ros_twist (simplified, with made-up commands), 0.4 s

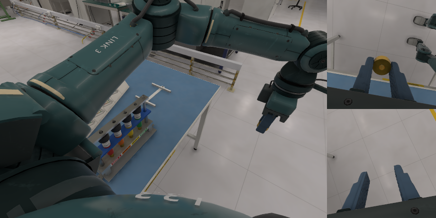R 432 -399 304, 49 -9 -86, -18 -98 0, 42. L 485 -15 276, -1 0 -100, -100 0 1, 27. Base. Head 36 45. Camera 96 48 610, 58 42 -70, 59 -81 0

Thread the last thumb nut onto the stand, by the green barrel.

right_twist: {linear: {x: 0.000, y: 0.000, z: 0.000}, angular: {x: 0.00, y: 0.00, z: 0.00}}
right_gripper: {position: 0.042}
left_twist: {linear: {x: 0.049, y: -0.080, z: -0.001}, angular: {x: 0.00, y: 0.00, z: 0.00}}
left_gripper: {position: 0.000}
cmd_vel: {linear: {x: 0.000, y: 0.000}, angular: {z: 0.000}}
head: {pan: 0.00, tilt: 0.00}
